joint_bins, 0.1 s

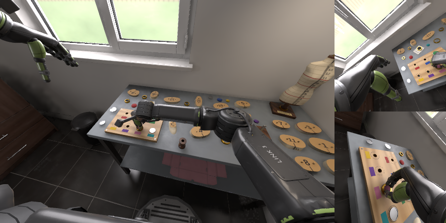R joints 79 -7 -92 78 -130 62 -127, 459 214 43, 0 1 -100, 76 65 1, 13, tips 15 32 124, 24 60 125, 6 60 125, -10 40 66, -21 39 60. L joints 114 76 -70 99 88 -98 22, 424 419 361, 0 0 -100, -100 0 0, 96, tips 15 12 123, 21 -106 124, 4 -106 125, -13 -107 122, -28 -104 102. Torso joints 317. Base. Head 7 45. Camera 102 13 529, 71 9 -70, 13 -99 0

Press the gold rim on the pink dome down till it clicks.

129 128 129 129 129 129 128 44 128 127 128 127 130 128 128 131 128 128 128 128 128 128 128 128 128 128 128 128 128 128 255 128 128 128 128 128 128 128 128 128 128 128 128 128 128 128 128 128 128 128 128 128
